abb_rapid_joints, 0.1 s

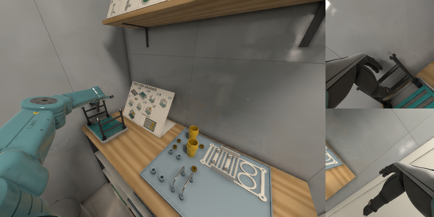R joints 41 75 -8 130 52 -76 39, 522 -375 232, 32 -10 -94, 95 2 32, 96, tips 15 -12 123, 24 105 124, 6 106 125. L joints 109 71 -114 44 48 -55 80, 486 832 135, 4 34 -94, -10 -94 -34, 58, tips 15 -10 124, 24 -83 126, 7 -83 125. Torso joints 209. Base. Head 34 29. Camera 186 50 508, 73 48 -49, 55 -83 0
T_ROB_R: MoveAbsJ [40.6,74.6,-7.8,129.7,51.7,-75.6,38.7], vmax, fine, tool0;
T_ROB_R: g_MoveTo 96.0;
T_ROB_R: Set_thumb [15.1,-12.0,123.1];
T_ROB_R: Set_index [24.0,105.4,124.4];
T_ROB_R: Set_middle [6.1,106.3,125.3];
T_ROB_L: MoveAbsJ [108.8,70.5,-113.8,44.0,47.7,-55.2,79.8], vmax, fine, tool0;
T_ROB_L: g_MoveTo 58.0;
T_ROB_L: Set_thumb [14.9,-10.3,124.5];
T_ROB_L: Set_index [23.7,-83.1,125.5];
T_ROB_L: Set_middle [6.6,-83.4,125.1];
Set_torso [209.3];
Set_base [0.0,0.0,0.0];
Set_head [33.7,29.3];

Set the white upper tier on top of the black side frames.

T_ROB_R: Set_thumb [15.0,-12.0,123.1];
T_ROB_R: Set_index [23.2,105.7,124.2];
T_ROB_R: Set_middle [6.2,106.3,125.3];
T_ROB_L: MoveAbsJ [109.1,70.6,-113.7,44.2,47.6,-55.4,79.6], vmax, fine, tool0;
T_ROB_L: g_MoveTo 57.6;
T_ROB_L: Set_thumb [15.5,-10.6,124.4];
T_ROB_L: Set_index [23.6,-83.0,125.5];
T_ROB_L: Set_middle [6.7,-83.5,125.0];
Set_base [0.0,0.2,0.0];
